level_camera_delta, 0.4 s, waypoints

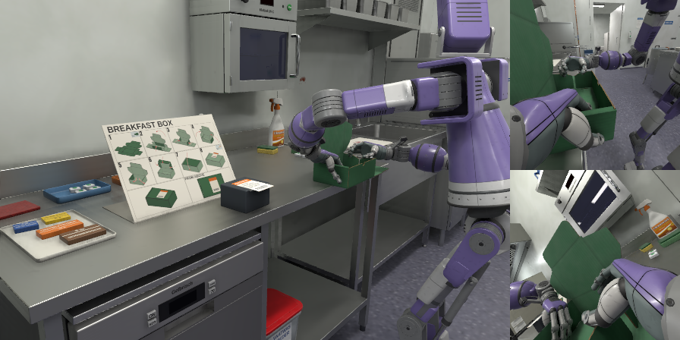R 434 355 1621, -68 17 -71, -73 -27 63, 43, tips 18 19 125, 21 77 125, 4 77 126, -9 80 121. L 326 413 1447, 46 85 -27, -60 7 -80, 13, tips 15 -32 125, 21 -60 125, 4 -60 126, -13 -61 122. Base. Camera 1344, 0 26 97, 100 -1 0

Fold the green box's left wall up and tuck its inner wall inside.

R511486509505501501522t496485499i500507500m500507500r496508501 L501505496504499489487t500498500i500508500m500508500r500509500 B500500500
